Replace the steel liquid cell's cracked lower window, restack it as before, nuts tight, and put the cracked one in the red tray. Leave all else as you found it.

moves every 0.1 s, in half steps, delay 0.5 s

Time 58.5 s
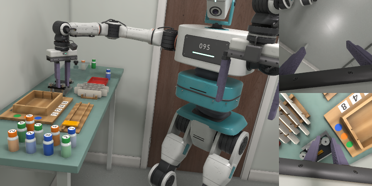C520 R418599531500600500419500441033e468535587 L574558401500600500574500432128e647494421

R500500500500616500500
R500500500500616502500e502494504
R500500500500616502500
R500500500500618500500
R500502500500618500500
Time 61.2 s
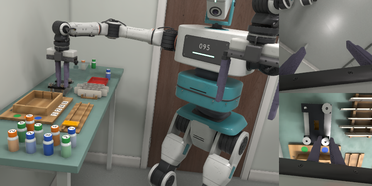C520 R418599531500600500600500494023e468534586 L574558401500600500574500432128e647494421

R500500500498386500500
R500500500500386500500
R500500500500388500500e500496500
R500500500498388500500
R500500500500386500500
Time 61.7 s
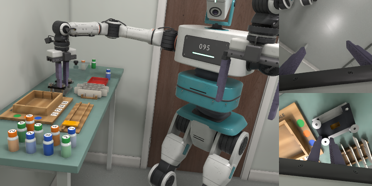C520 R418599531500600500551500586023e468534586 L574558401500600500574500432128e647494421

R500500500500386498500
R500500500500386498500
R500500500500386500500
R500500500500386500500e500494500
R500500500500386498500
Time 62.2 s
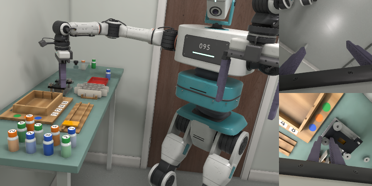C520 R418599531500600500448500585023e468534586 L574558401500600500574500432128e647494421

R500500500500388498500
R500500500500388498500
R500500500500386498500
R500500500500386498500
R500500500500386498500
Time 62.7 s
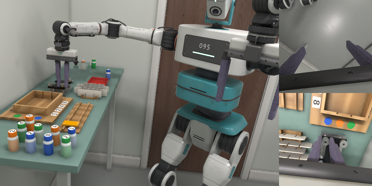C520 R418599531500600500400500493023e468534586 L574557401500600500574500432128e647494421

R500500500500386500500
R500500500500394500510e500492498
R500500500500434500500
hold
hold
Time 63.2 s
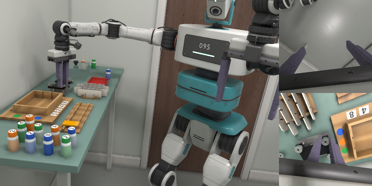C520 R418599531500600500460500408023e468535587 L574558402500600500574500432128e647494421

hold
hold
R500500500500508500500
R500500500500550500500
R500500500500594500500
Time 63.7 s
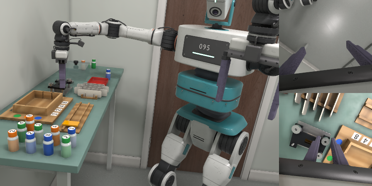C520 R418599531500600500521500402033e468534587 L574558401500600500574500432128e647494421

R500500500500612500500
R500500500500616500500
R500500500500616500500
R500500500500616500500
R500500500500618500500
R500500500500618500500e502494502
